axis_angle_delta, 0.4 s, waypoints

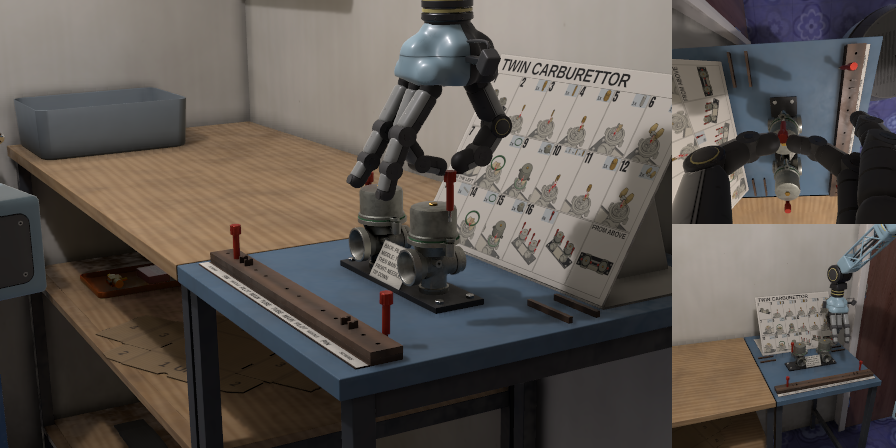R 736 2 968, 1 0 -100, -96 29 -1, 7, tips 0 -17 158, 30 95 176, 0 13 160, -30 105 172. Base. Camera -172 -953 1232, 59 77 -24, 79 -62 -3

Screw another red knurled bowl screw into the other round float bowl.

position: 0.1 0.1 -0.2; rotation: -0.01 -0.18 0.98 2.7; gripper: 0.0; thumb: 0.0 0.6 -0.3; index: 0.0 0.0 0.0; middle: 0.0 -1.0 -0.5; ring: 0.0 0.3 -0.2
base: 0.0 0.0 0.0
